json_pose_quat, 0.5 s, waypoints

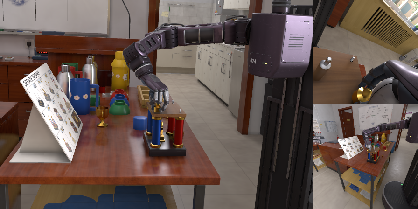R 489 -62 930, 0 1 -100, -51 86 1, 21, tips 13 21 105, 20 55 105, 5 55 105, -8 33 56, -18 32 50. Base. Camera 1051 1065 1245, -43 -87 -23, -90 43 5
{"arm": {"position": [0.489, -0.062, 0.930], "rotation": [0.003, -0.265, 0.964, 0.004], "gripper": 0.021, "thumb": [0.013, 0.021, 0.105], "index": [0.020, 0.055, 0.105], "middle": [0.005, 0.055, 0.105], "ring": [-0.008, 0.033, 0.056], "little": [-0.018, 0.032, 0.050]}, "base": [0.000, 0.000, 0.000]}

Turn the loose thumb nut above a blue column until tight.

{"arm": {"position": [0.489, -0.063, 0.930], "rotation": [0.003, 0.067, 0.998, -0.003], "gripper": 0.002, "thumb": [0.015, 0.043, 0.097], "index": [0.019, 0.046, 0.102], "middle": [0.004, 0.047, 0.101], "ring": [-0.008, 0.034, 0.052], "little": [-0.017, 0.033, 0.048]}}
